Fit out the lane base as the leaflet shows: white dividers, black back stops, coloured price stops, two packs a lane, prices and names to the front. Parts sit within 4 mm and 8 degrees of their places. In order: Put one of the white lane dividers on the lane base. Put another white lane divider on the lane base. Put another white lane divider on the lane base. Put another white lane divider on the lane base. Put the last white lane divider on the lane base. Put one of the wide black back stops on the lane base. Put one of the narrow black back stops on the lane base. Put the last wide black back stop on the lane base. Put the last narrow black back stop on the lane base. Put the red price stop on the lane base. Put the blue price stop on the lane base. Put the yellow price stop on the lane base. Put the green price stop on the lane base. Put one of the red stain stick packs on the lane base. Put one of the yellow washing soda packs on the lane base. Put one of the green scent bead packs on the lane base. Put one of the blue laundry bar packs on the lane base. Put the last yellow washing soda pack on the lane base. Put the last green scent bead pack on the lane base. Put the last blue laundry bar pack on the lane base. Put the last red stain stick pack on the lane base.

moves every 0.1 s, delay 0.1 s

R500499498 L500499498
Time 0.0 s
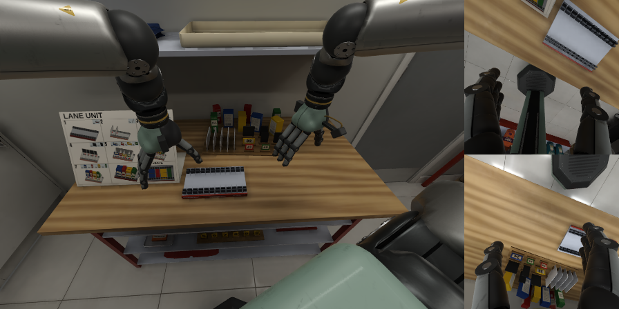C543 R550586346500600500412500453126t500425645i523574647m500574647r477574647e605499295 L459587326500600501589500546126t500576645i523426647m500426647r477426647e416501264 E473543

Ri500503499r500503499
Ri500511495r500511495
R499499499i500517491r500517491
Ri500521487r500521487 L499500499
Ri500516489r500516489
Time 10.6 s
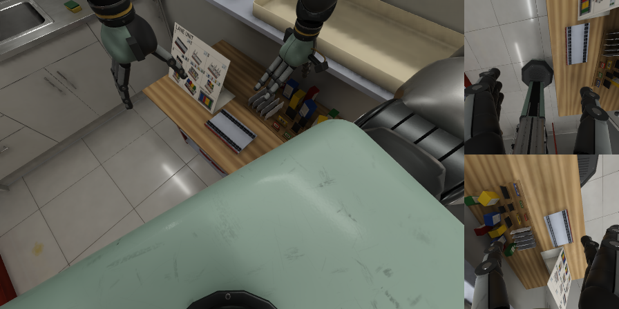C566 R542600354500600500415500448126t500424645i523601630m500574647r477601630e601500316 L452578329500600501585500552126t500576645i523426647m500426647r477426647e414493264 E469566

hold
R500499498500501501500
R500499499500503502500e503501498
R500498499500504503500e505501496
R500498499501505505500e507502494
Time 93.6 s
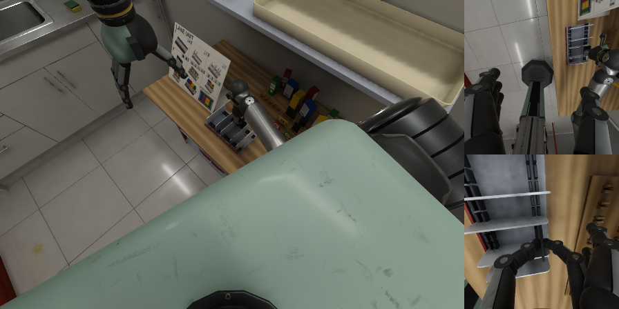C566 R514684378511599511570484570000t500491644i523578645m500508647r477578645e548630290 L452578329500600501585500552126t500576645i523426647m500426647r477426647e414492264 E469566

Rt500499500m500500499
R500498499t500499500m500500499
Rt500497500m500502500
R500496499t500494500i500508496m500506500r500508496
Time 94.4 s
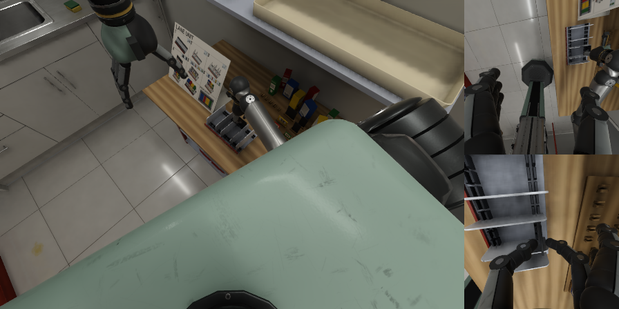C566 R515678378511599511572485568011t500485645i523593637m500514646r477595636e548630290 L452578329500600501585500552126t500576645i523426647m500426647r477426647e414492264 E469566

R514487499501516503500i500508494r500505495
R522491499502524504500i500507495r500503498
R527496499502529505500
R529498500501533506500r500504497e500501493
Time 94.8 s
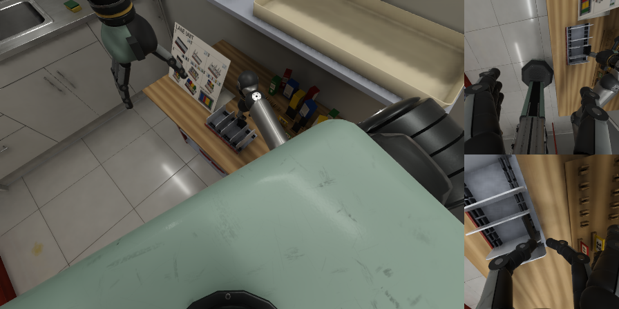C566 R523675378507599510591489541014t500483645i523602630m500515646r477598633e550631288 L452578329500600501585500552126t500576645i523426647m500426647r477426647e414492264 E469566

R530499500501535506500r500504496
R530499500501534506500
R531499500501535506500r500503497
R531499500500535506500
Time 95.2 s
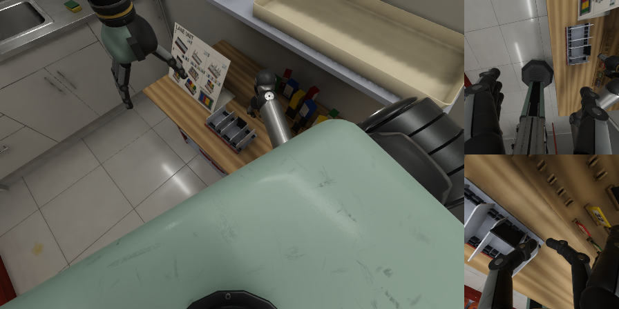C566 R537675379502600509599499489014t500483645i523603629m500515646r477599633e550632285 L452578329500600501585500552126t500576645i523426647m500426647r477426647e414492264 E469566

R531500500500534505500
R530500500499534505500
R530499500499535505500
R530499500498535505500r500504496
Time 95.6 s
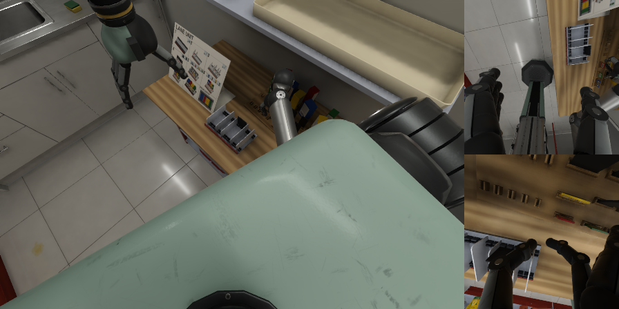C566 R550675379497600509580507441014t500483645i523603629m500515646r477600632e550632286 L452578329500600501585500552126t500576645i523426647m500426647r477426647e414492264 E469566

R531500500498535505500
R531499501498534505500
R530499501497534505500
R530499500496535505500
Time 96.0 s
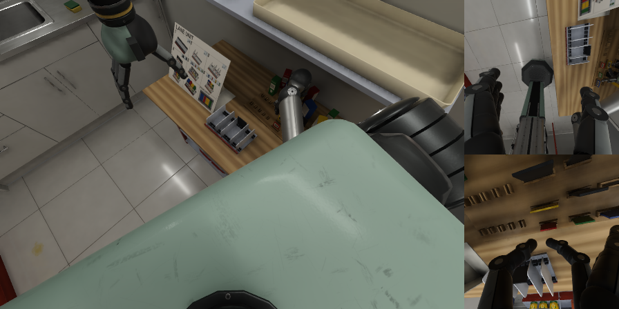C566 R564675380493599508538510408014t500483645i523603629m500515646r477600632e552630289 L452578329500600501585500552126t500576645i523426647m500426647r477426647e414492264 E469566

R530500500496534505500
R531499500496534505500
R530499500496534505500
R531499500495534505500
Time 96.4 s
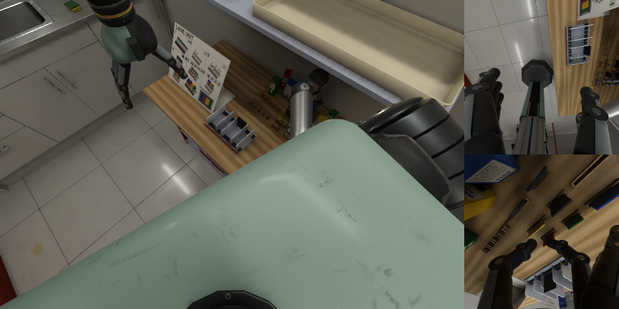C566 R577675380488599507486506401014t500483645i523603629m500515646r477600632e555628295 L452578329500600501585500552126t500576645i523426647m500426647r477426647e414492264 E469566

R531500500495534505500
R531500500494534505500
R529500500494532505500e509492517
R525501500495528504500
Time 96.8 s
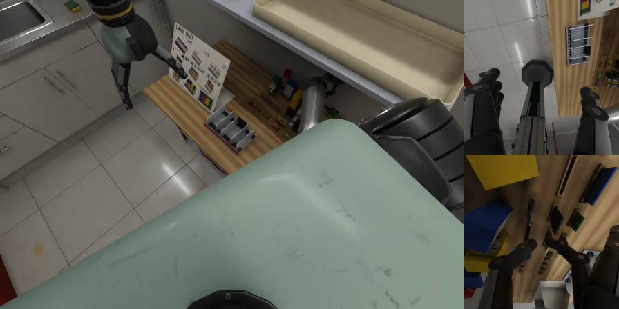C566 R590676380483598507440495420014t500483645i523603629m500515646r477600632e560625302 L452578329500600501585500552126t500576645i523426647m500426647r477426647e414492264 E469566

R517503499496520503500
R511503499498512501500
R505502499499505500500
hold
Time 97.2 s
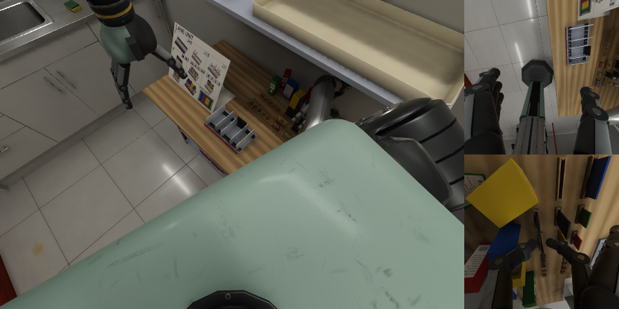C566 R596677381481598507425490435014t500483645i523603629m500515646r477600632e561623305 L452578329500600501585500552126t500576645i523426647m500426647r477426647e414492264 E469566

hold
hold
R500505498
R501511498t500501500m500499500r500503497
R500513498t500505500m500495500
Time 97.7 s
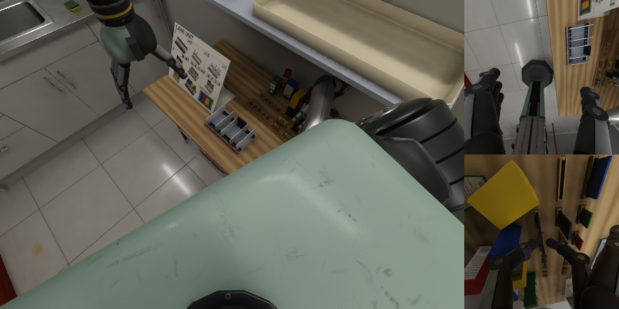C566 R596679381481598507425490435014t500483645i523603629m500515646r477600632e560623306 L452578329500600501585500552126t500576645i523426647m500426647r477426647e414492264 E469566

R500512498
R500507499m500495500
Rt500505500m500495500
Rm500495500
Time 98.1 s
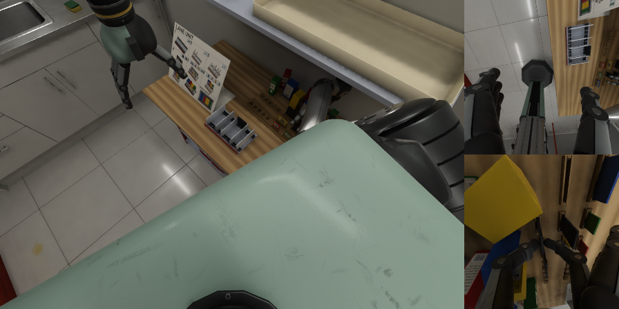C566 R596684380481598507425490435004t500488645i523603629m500510647r477599632e558622307 L452578329500600501585500552126t500576645i523426647m500426647r477426647e414492264 E469566

Rt500505500m500495500
Rt500502499m500496498r500503497
R499498498t500505497i500497503m500490495r500501499
R499493498t500509495i500494505m500484491r500498502
R499486498t500510495i500494505r500495504
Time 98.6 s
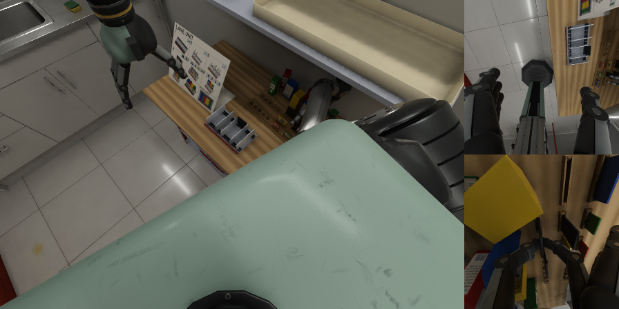C566 R596683380481598507425490435000t500490645i523601630m500507646r477598633e559623307 L452578329500600501585500552126t500576645i523426647m500426647r477426647e414492264 E469566

R498479498501499500500i500494505m500485493r500494504
R493476497503496500500t500510496i500494505m500485493r500494504
R483478496506489498500i500494505r500495504
R472484495509483497500i500494504r500493504
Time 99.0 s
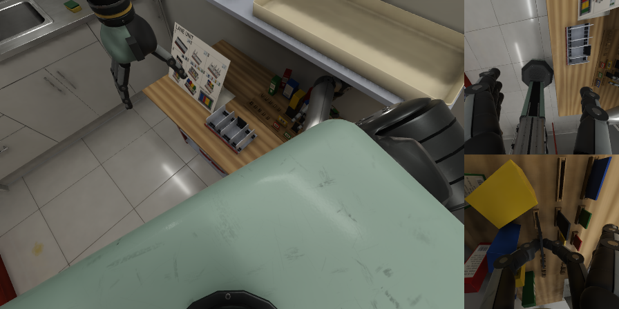C566 R594675380482598509428493431000t500490644i523594636m500507646r477591638e561625301 L452578329500600501585500552126t500576645i523426647m500426647r477426647e414492264 E469566

R463488495512478495500
R458492496513473493500i500497502r500496502
R458495499511471490500i500496502r500496502
R459497503509470488500r500495502
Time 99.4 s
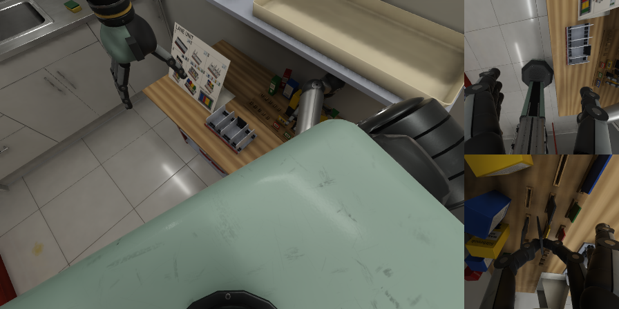C566 R578671379486597519457512410000t500491644i523589640m500507646r477585642e551630290 L452578329500600501585500552126t500576645i523426647m500426647r477426647e414492264 E469566

R462499506506470488500
R462500508504470487500i500496502r500496502
R461500509502469487500i500495502r500497501
R461499510500470487500
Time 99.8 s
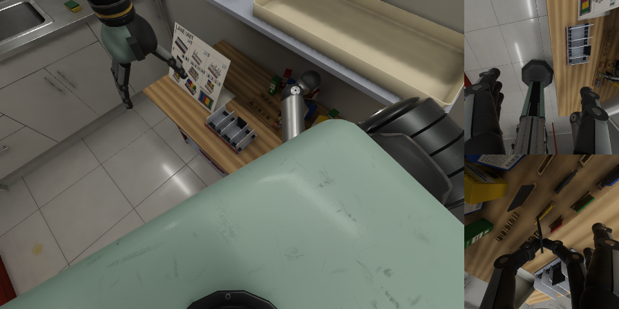C566 R561671383496597522504522403000t500491644i523584642m500507646r477579644e551631286 L452578329500600501585500552126t500576645i523426647m500426647r477426647e414492264 E469566

R458496510497470489500i500496502
R455495509495469491500
R451493509494468493500
R449491508492468495500
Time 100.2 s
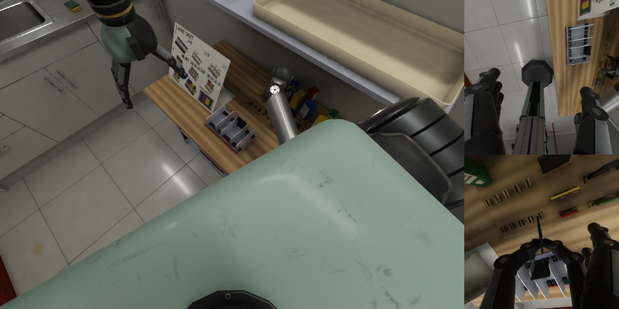C566 R542670388503599516551512415000t500491644i523579645m500507646r477577645e553629295 L452578329500600501585500552126t500576645i523426647m500426647r477426647e414492264 E469566

R450490506491468497500
R450490503491468499500
R454491500490468500500
R458492497490468499500
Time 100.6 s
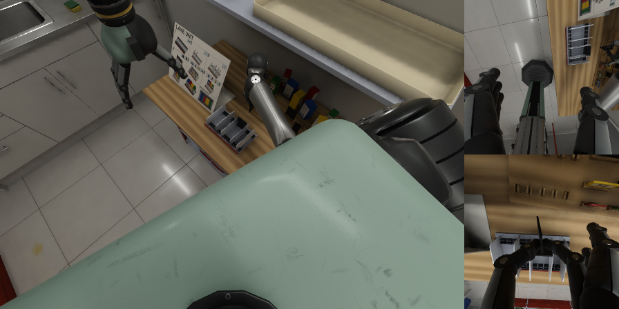C566 R521667390503600504585499448000t500491644i523579645m500507646r477577645e544624305 L452578329500600501585500552126t500576645i523426647m500426647r477426647e414492264 E469566

R464494494490468499500
R470497492490469499500
R477499491491472498500
R482500490493475498500
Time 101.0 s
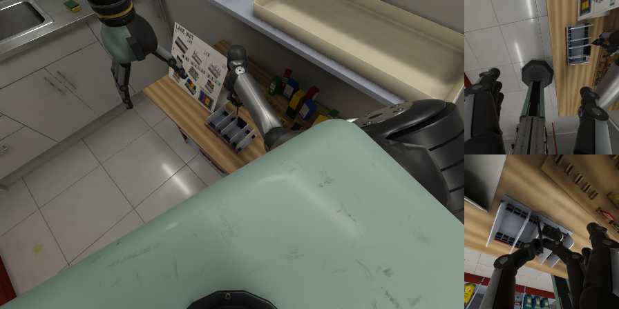C566 R506666388508599490599492493000t500491644i523579645m500507646r477577645e535620311 L452578329500600501585500552126t500576645i523426647m500426647r477426647e414492264 E469566

R488501492495482499500
R494502494496489499500
hold
R499499498500499500500
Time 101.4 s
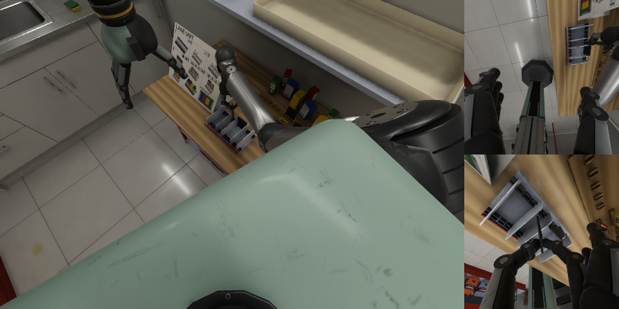C566 R502667385513598485598490518000t500491644i523579645m500507646r477577645e533619312 L452578329500600501585500552126t500576645i523426647m500426647r477426647e415492264 E469566

hold
hold
R499502497
R498505496501499499500
